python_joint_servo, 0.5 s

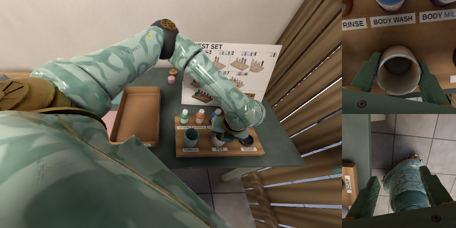R joints 108 56 -100 112 -118 105 -129, 448 -263 1009, -2 0 -100, -47 -88 1, 59. L joints 97 16 -112 107 101 -87 144, 421 42 882, 13 6 -99, 41 -91 0, 53. Torso joints 325. Base. Head 42 55. Camera 125 48 1350, 43 39 -82, 67 -74 0
right.servo_j([1.882, 0.969, -1.753, 1.953, -2.056, 1.833, -2.257])
right.gripper.move(0.059)
left.servo_j([1.701, 0.274, -1.949, 1.863, 1.759, -1.513, 2.521])
left.gripper.move(0.053)
torso.move(0.325)
base.move(0.000, 0.000, 0.000)
head.move(0.731, 0.955)

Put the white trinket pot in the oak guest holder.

left.servo_j([1.681, 0.272, -1.957, 1.853, 1.736, -1.502, 2.519])
left.gripper.move(0.050)
